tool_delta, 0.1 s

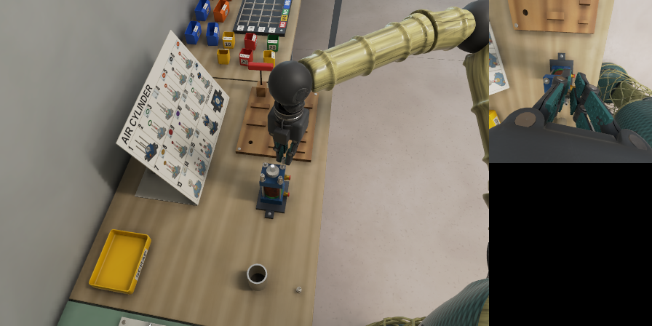R 56 750 539, 0 100 -1, 90 0 -43, 11. Base. Camera 921, -5 83 56, 100 7 0

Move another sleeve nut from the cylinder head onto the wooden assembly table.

R467523487500501524489 B500500500
